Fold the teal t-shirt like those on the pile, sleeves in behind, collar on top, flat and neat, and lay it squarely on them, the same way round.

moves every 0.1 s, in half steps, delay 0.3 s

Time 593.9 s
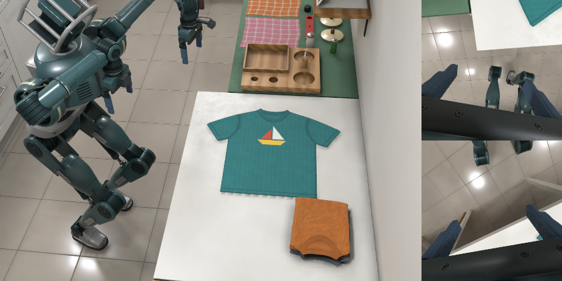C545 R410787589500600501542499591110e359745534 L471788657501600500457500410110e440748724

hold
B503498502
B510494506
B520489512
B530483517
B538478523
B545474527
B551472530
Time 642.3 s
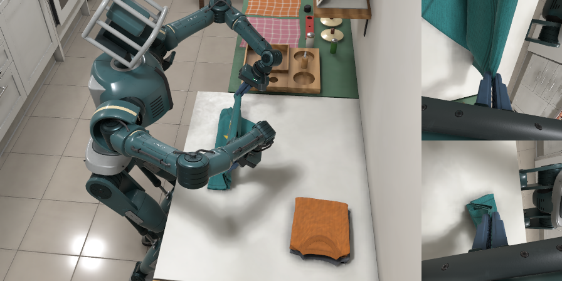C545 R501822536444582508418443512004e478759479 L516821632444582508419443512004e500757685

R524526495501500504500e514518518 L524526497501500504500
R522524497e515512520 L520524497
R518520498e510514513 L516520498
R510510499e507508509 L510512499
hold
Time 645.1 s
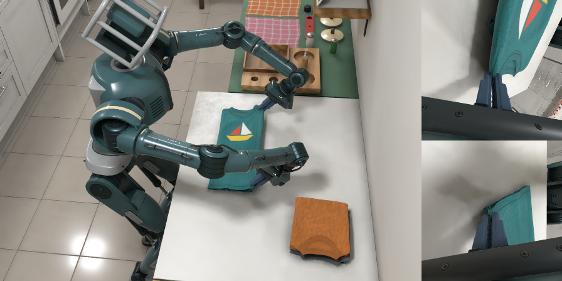C545 R522839532436576509424436511005e491773500 L537838629437577509424436511004e511771661

R504508499
L500502500
hold
hold
R494496501500500500514 L496496501500500500514
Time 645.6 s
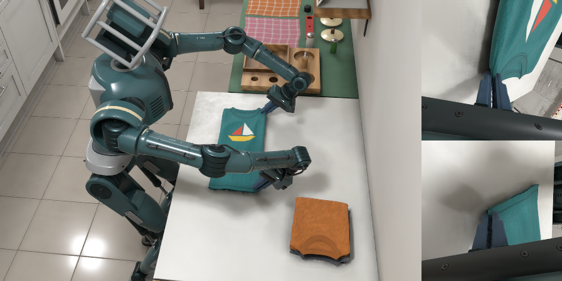C545 R525843532436577509424436511005e492777504 L539842628437577510424436511004e512775657

R490492501500500500530 L490492501500500500530
R488490502 L486490502
R490488501500500498500 L488490502
R504486499499500490500 L504486499499500492500e496478515
R518482498498500482500 L518482498496500482500e498468516
R522478497497500474500e490462473 L522478497495498474500
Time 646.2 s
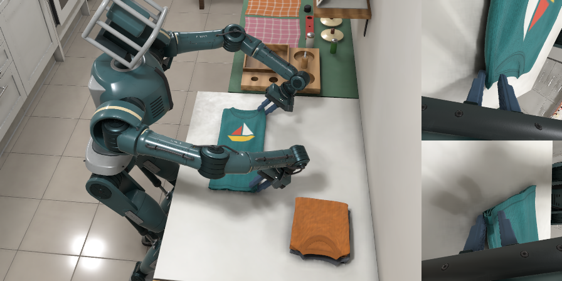C545 R523842532436577509424436511026e491775501 L537841629437577510424436511027e511773660

R520472497496500470500e486452468 L520474497496498470500
R514466498496500468500 L516466498496500468500
R508464499496500470500 L510464499496500470500
R502478500498500482500 L502478500497500480500
R500492500499500494500 L500492500
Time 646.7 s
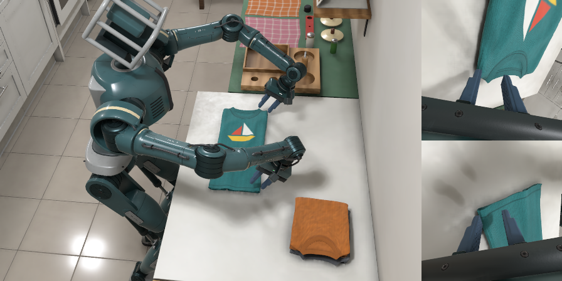C545 R526836532451587507414451513035e488767495 L541835628451587507414451512034e510765666

hold
hold
R498496502497510494503 L500496498495510495503
R496494502493520489504 L499494496491520489504
R494490503490524487500 L499490494490524487500
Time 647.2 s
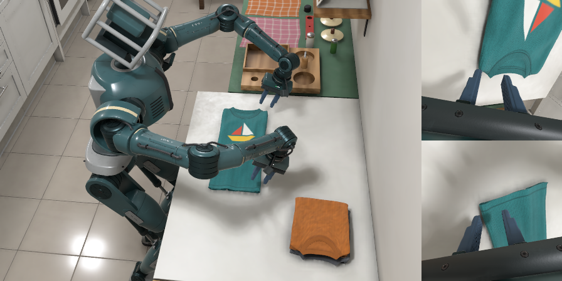C545 R527831532465593505408464514035e485761489 L542830628465594505407465513034e507760673

R492488503490524487500 L499490492490526487500
R491488505492526487500 L500488488490526487500
R487488508492526487503 L500488484492526487503
R481488510493526489500e486474486 L497490478493526489500e496484501
R477488513494528489500e486474488 L497490476493526489500e498486500
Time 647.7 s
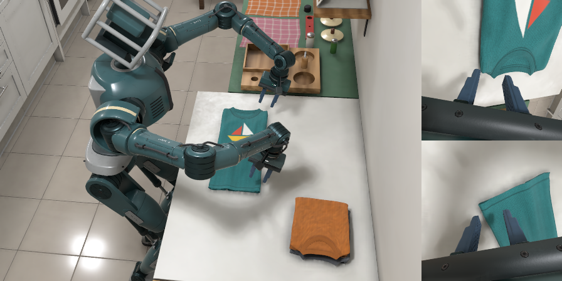C545 R526829532474597503408474531039e482758485 L542829627474597504408474531038e505759677

R476490515494528489500e484478486 L496490472494528489500
R470492518495528491504e487482490 L496492468495528491504
R469492522497528490500e489482493 L495494462495528491500
R465494527497528492500e492480497 L495496458495528491500
R461496529497530492500 L492496457495530491500
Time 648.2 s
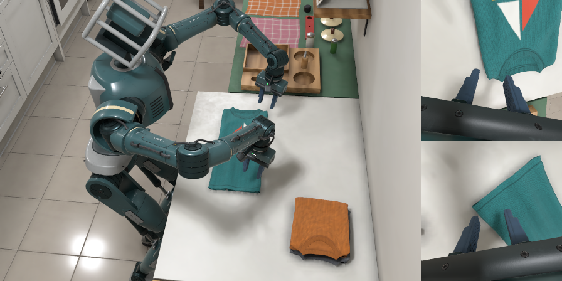C545 R521826535486599502417487555042e478751481 L541826621486599502417487555041e504756678

R460498533497530492504 L492500455497530492504
R462498537497530492500 L492502453497528492500
R461500541499530494500 L492502451497528492500
R461504545499528494500 L492502453497530494500
R464506547499528496504 L492504453499530496504
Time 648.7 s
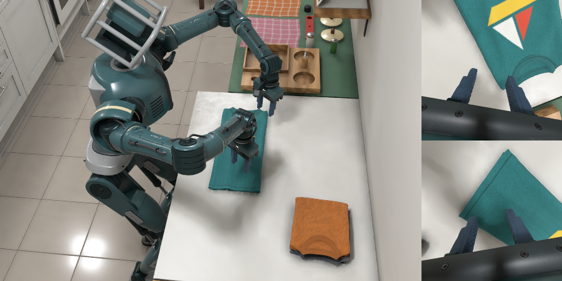C545 R511825542495600501434496575050e476746481 L540825610495600501435496576049e506755673

R468506548500530498500e521486538 L492506455500528498500e512498464
R470508552500530500500e524488543 L492508457500528498500
R475508554500530500500e524492547 L491508459498528498500
R477510555502528500503e525498549 L491510461498528500503
R483510557502528500500e525500551 L491510465500528500500
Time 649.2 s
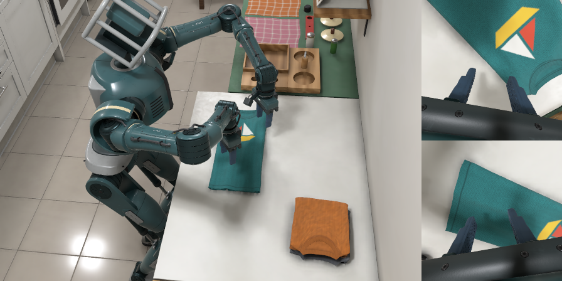C545 R501826555500600500457500590054e480743488 L537826597500600500458500591053e509756664

R487512556500528502500e525504555 L492510469500528500500
R491512556500528502500e521502556 L493512475500526500500
R495512555502526500503 L493512479500526500503
R501510552502526498500 L493510481500526500500
R504510548500526500500 L494508485500526500500
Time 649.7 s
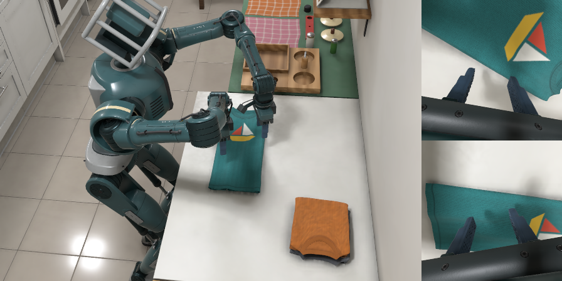C545 R496829570500600499483501599057e487742502 L535828587500600500483500599056e512757656

R506510546500526500500 L494510489500526500500
R505510540500524500500 L495510493498524500500
R503506524500514500500 L496504497498514500500
L498500498500504500500
hold
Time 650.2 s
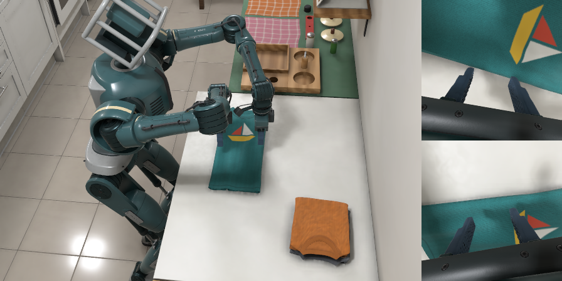C545 R496832584500600500508501600060e491744516 L533831582500600500508500600059e513760652

hold
R500508498 L500508500
R500516498 L500516500
R500522498 L500524498
R500526498 L499526496e501506494
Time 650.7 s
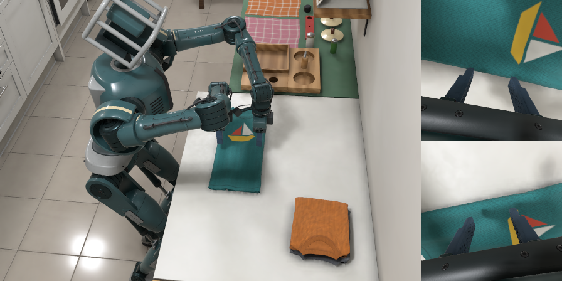C545 R496832587500600499514501599060e492744519 L533832581500600500514500599059e513760652

R500528498 L499528496
R500530498 L499528496
R498530498 L498530496
R500526498 L498528498
R500522498e502508504 L500524498
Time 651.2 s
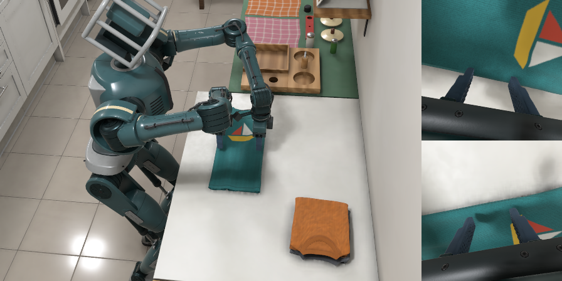C545 R496838586500600499514501599060e493748520 L533838580500600500514500599059e513763650

R500518498e501502506 L500518498
R500512498e501502504 L500510498
hold
hold
hold
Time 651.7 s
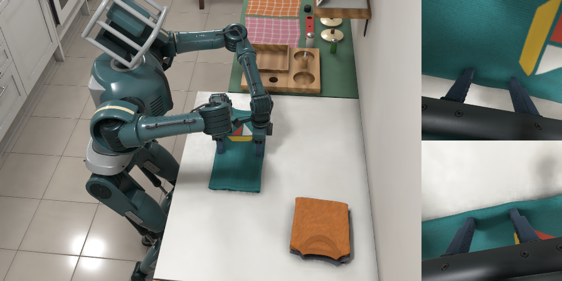C545 R496845586500600500514500599060e494751521 L532844580500600500514500599059e513767649

R500506498500500500490 L500504500500500500491
R500506498500500500490
R500506498500500500496
R500506500500500502503
R500506500500500502492 L500506500500500500494
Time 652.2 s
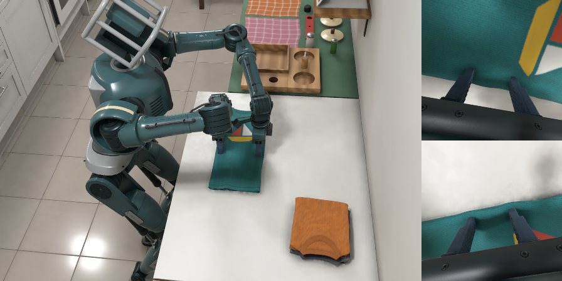C545 R496845586500600500514500599052e494751521 L532844580500600500514500599054e513767649

R500506500500500500490
hold
R500506498500500500503
R500506498500500500495 L500504502500500500492
hold
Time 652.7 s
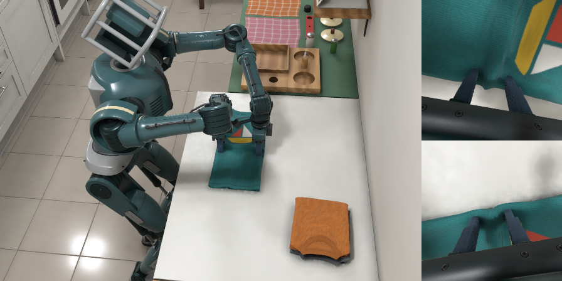C545 R496845586500600500515500599043e494751521 L532844579500600500514500599045e513767648

hold
hold
R500506500500500502491 L500506502500500502493
hold
hold
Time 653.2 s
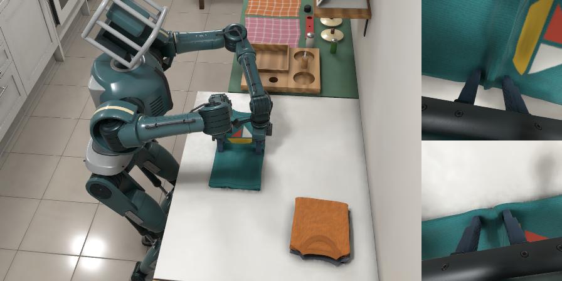C545 R496845586501600500515500599038e494751521 L532844580501600500514500599037e513767649

hold
R500506498500500500494 L500504500500500500493
hold
hold
L500506502
R500506500498500500492 L500506502500500500492
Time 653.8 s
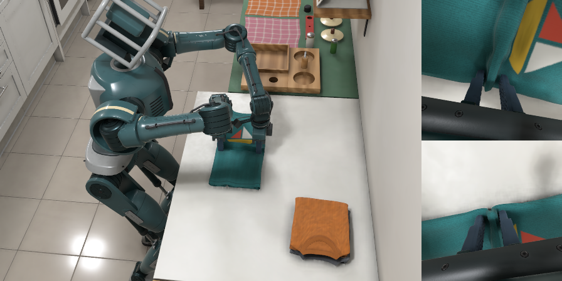C545 R496845586500600500515500599024e494751521 L532844580500600500514500599024e513767649

hold
hold
hold
R500506498500500500492 L500506502502500500492
R500506498500500500492 L500506502502500500492
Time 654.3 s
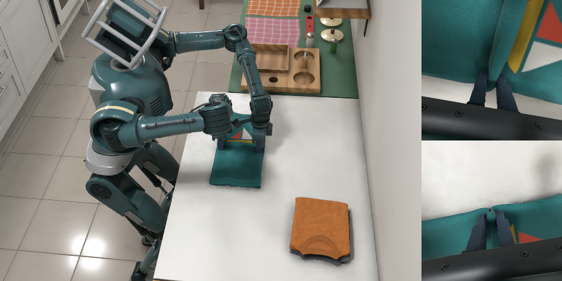C545 R496845586500600500515500599017e494751521 L532844580500600499514501599016e513767649

R500506500500500502495 L500506502500500502495
R498506500500498502495 L500506502500500502495
hold
R500506500500500500500
L500506502500500500500
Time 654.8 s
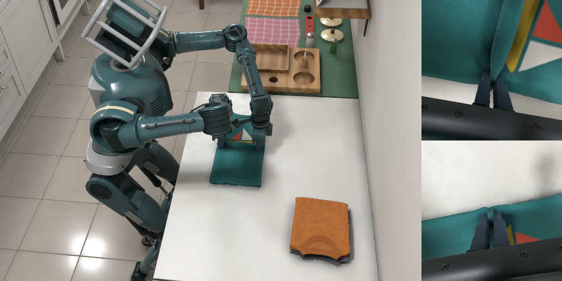C545 R496845586500600500515500599008e494751521 L532844580500600500514500599007e513767649

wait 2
R498496500 L500496502
R498486500 L500486502
R500476500 L500474500
R500470500 L500468500
R500466500 L500466500e498474502
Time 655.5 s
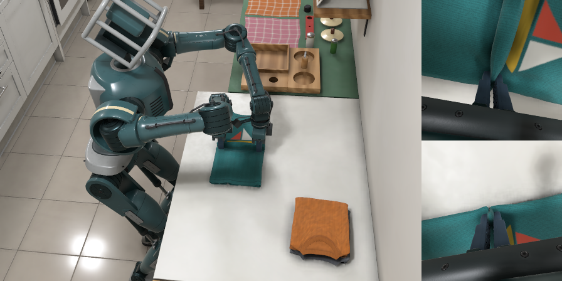C545 R496844586500600500515500599008e494750521 L532844580500600500514500599007e513767649

R500464500 L500464500
R500460500 L500460500
R500458500 L502458500
R500456500 L502456500
R500456500e489472493 L500456500
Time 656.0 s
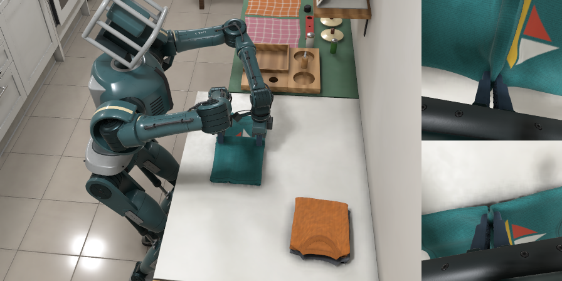C545 R496836586500600500515500599008e493746519 L532835580500600500514500599007e513761650

R498454500 L500454500
R500452500 L500452500
R500452500 L502452500
R500452500 L502452500e494472503
R500452500 L500452500e494470499
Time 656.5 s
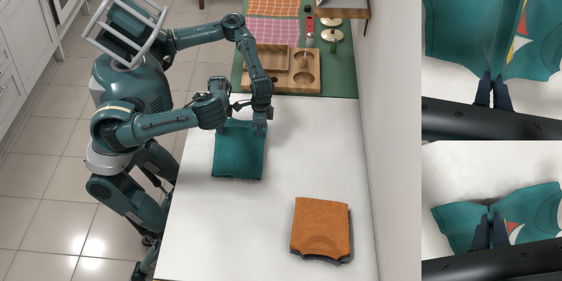C545 R496824586500600500515500599008e490740516 L532823580500600500514500599007e512756651

R500450500 L500450500
R500452500 L502452500
R500452500 L502452500
R500454500 L502454500
R500454500e488476498 L500454500
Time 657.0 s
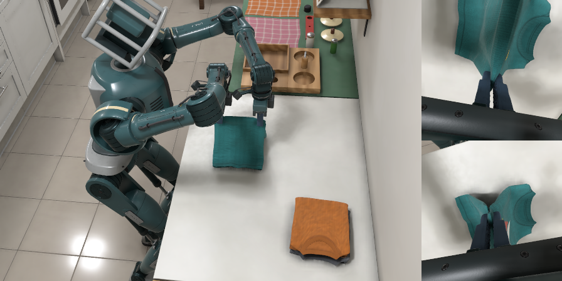C545 R496811586500600500514500599008e487734514 L532810580500600500514500599007e511749652

R500456500 L500456500
R500458500 L502458500
R500462500 L500462500
R500464500 L500462500
R500466500 L500464500e491476495
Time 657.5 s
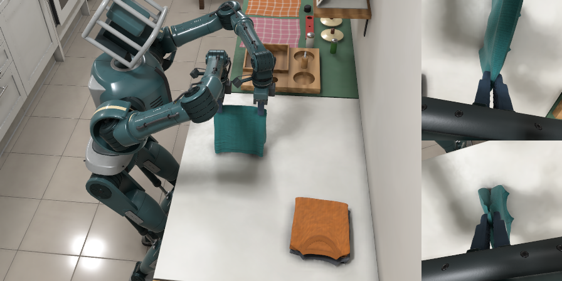C545 R496798586500600500514500599008e484728512 L532797580500600500514500599007e509744651

R500468500 L502468498e493480493
R500472500 L502472500
R500476502 L500478500
R500486500 L500488500
L500496500
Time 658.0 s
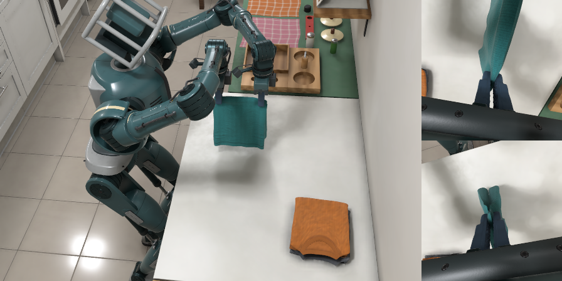C545 R496788586500600500514500599008e481725512 L533787580500600500514500599007e508739650

hold
hold
hold
hold
hold
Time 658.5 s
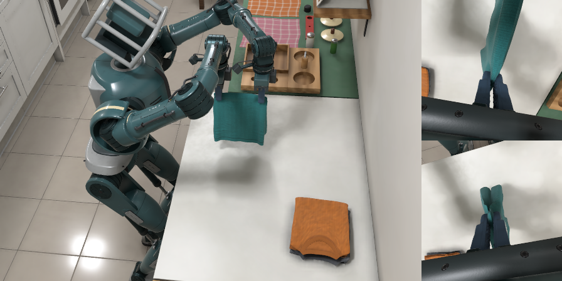C545 R496785586500600500514500599008e481724512 L533784580500600500514500599007e507738650

hold
hold
hold
hold
hold
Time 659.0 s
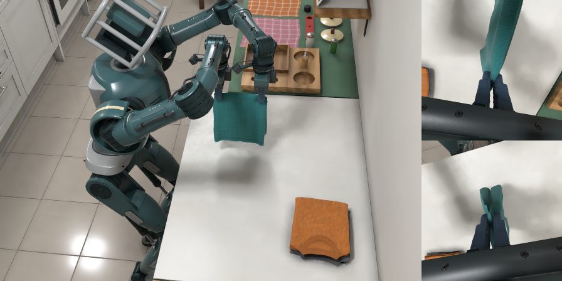C545 R496785586500600500514500599008e481724512 L533784580500600500514500599007e507738650

hold
hold
hold
hold
hold
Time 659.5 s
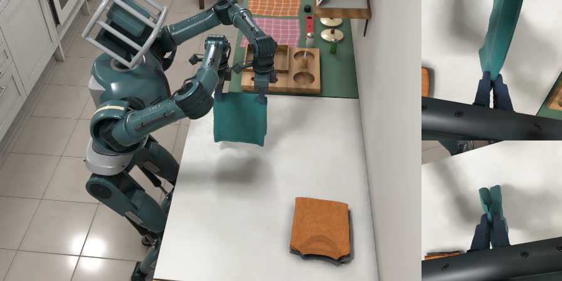C545 R496785586500600500514500599008e481724512 L533784580500600500514500599007e507738650

hold
hold
hold
hold
B501496501
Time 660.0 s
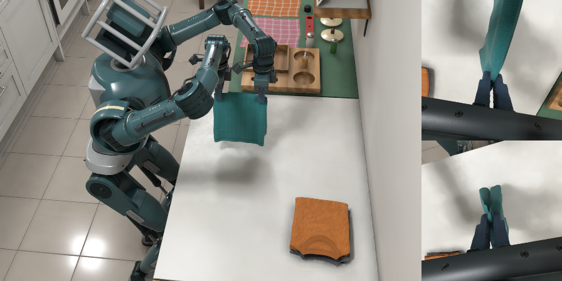C545 R496785586500600500514500599008e481724512 L533784580500600500514500599007e507738650

B503489502
B505481503
B507475504
B509470506
R500500500 B510468506
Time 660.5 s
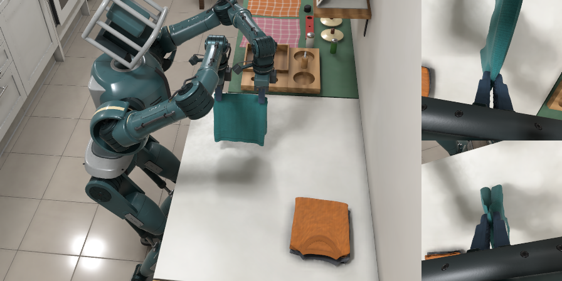C545 R496785584500600500514500599008e481724510 L533784578500600499514501599007e507738648

B510468506
B508470505
B507474505
B506480504
B504488502
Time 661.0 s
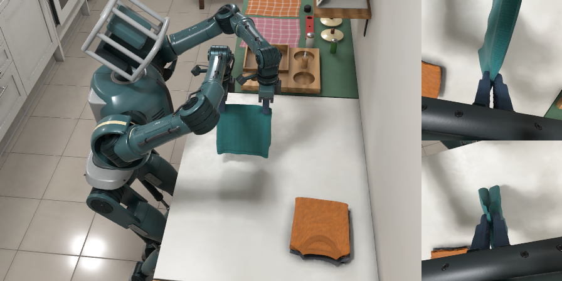C545 R498785569500600500512500599008e485724495 L535784564500600500512500599007e509738634

hold
B500499500
hold
B501498501
B501497501
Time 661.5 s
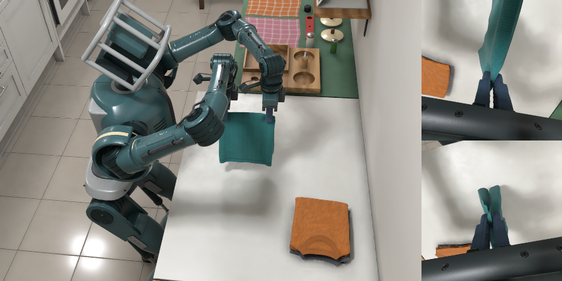C545 R500785560500600500511500599008e487724486 L537784555500600500511500599007e509738625

B501496501
B501495501
B502494501
B502493501
B502493501
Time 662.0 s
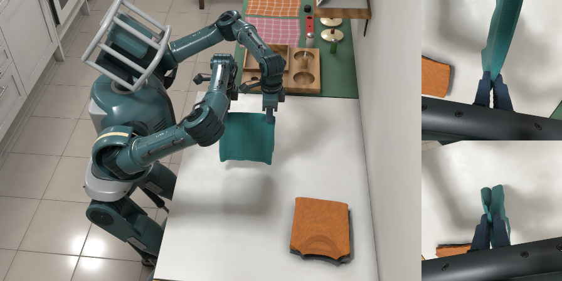C545 R500785560500600500511500599008e488724485 L537784555500600500511500599007e509738624

B502492501
B503492501
B503491502
B503491502
B502490502
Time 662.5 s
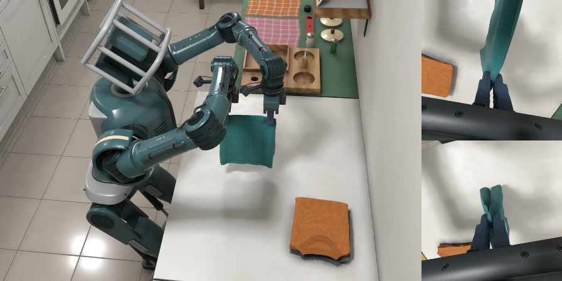C545 R500785556500600500510500599008e488724482 L537784552500600500510500599007e510738621

B502490502
B503490502
B503490502
B503490502
B503490502
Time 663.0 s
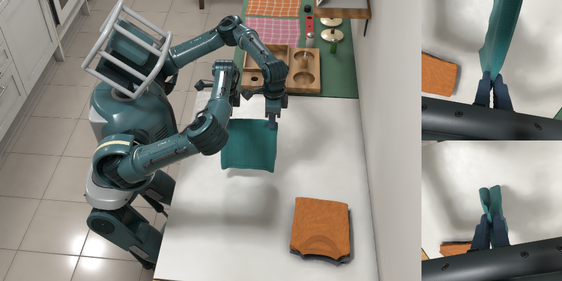C545 R501785551500600500510500600008e490724477 L538784547500600500510500600007e510738616

B503490501
B503490501
B503490502
B503490502
B503491502
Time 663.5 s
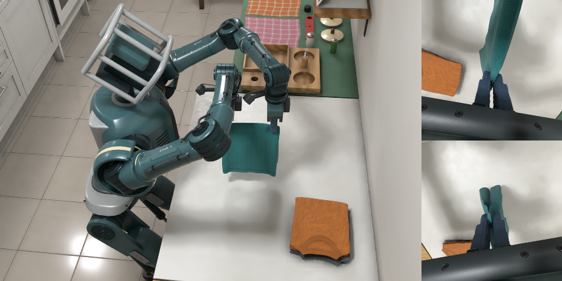C545 R502785546500600500509500600008e491724472 L539784542500600500509500600007e511738611

B502491502
B502492501
B502493501
B502493501
B502494501
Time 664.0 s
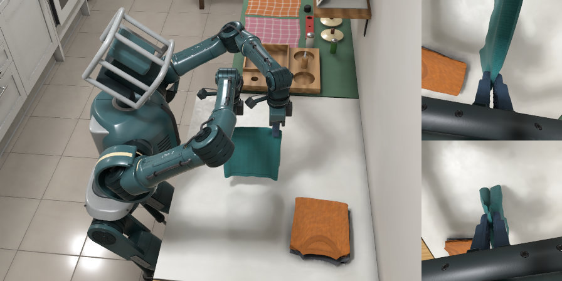C545 R504785542500600500508500600008e493724467 L541784538500600500508500600007e511738607

B502495501
B501495501
B501496501
B501497501
hold
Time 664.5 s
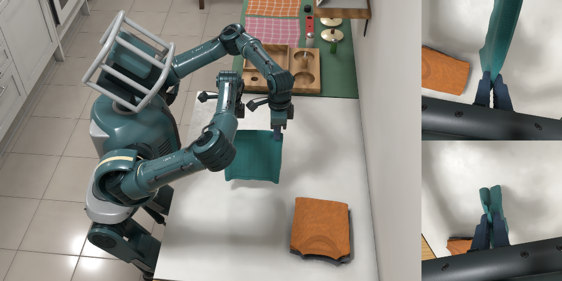C545 R504785538500600500508500600008e494724464 L541784535500600500508500600007e512738603

hold
hold
hold
hold
hold
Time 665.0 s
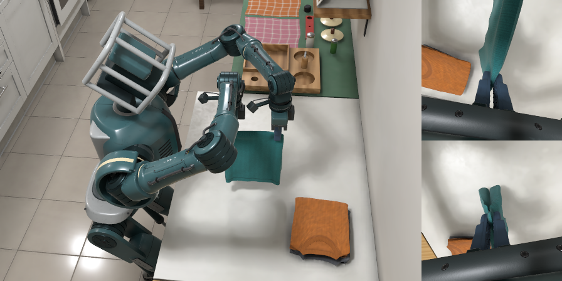C545 R504785537500600500508500600008e494724462 L541784534500600500508500600007e512738602

hold
hold
hold
hold
hold
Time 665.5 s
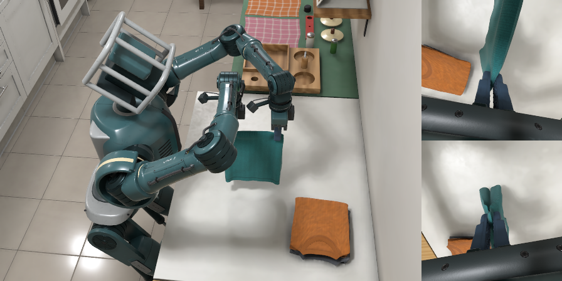C545 R504785537500600500508500600008e494724462 L541784534500600500508500600007e512738602

hold
hold
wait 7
R503500494500494500500 L502500504500494500500
R504498485500488500500 L505498507500488500500
R506498481500484500500 L507498507502482500500
